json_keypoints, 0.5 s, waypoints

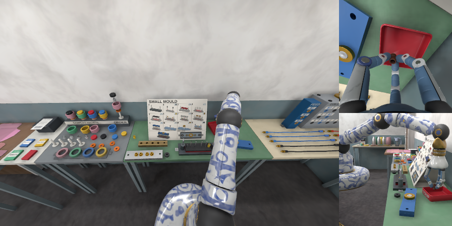R 585 -328 65, -1 1 -100, 97 -23 -1, 10, tips 0 -20 146, 8 5 146, -9 4 146. Base. Camera 24 141 702, 76 -9 -65, -11 -99 0
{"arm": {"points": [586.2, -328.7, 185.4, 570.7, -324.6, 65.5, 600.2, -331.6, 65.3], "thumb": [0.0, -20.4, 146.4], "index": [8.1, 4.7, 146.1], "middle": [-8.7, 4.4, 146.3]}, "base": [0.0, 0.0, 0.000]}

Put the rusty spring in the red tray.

{"arm": {"points": [586.3, -328.7, 151.3, 575.8, -325.6, 31.3, 595.2, -330.4, 31.2], "thumb": [0.0, -12.2, 142.8], "index": [3.9, -0.4, 143.0], "middle": [-4.8, -1.4, 143.1]}, "base": [0.1, 0.0, 0.000]}
